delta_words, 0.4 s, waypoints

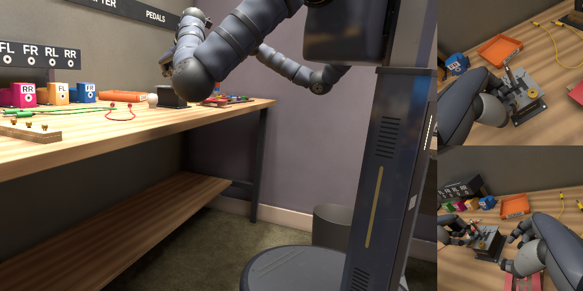R -34 -12 1230, -33 57 -75, -92 -1 40, 17, tips 15 25 125, 15 69 125, 6 44 74, -10 40 66, -21 39 60. L -132 38 1088, 17 94 29, 86 0 -52, 0, tips 18 -46 118, 16 -64 126, 6 -43 74, -10 -40 66, -22 -39 59. Base. Camera 882, 1 22 97, 100 -7 0

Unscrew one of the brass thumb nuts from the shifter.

R left 1 down 1 away 1 tipaway 0 close 1t500500500i499500500m500500500r500500500l500500500 L right 5 down 13 tipnear 1 cw 1 tipright 1t497506506i501504499m500500500r500500499l500500499 B500500500
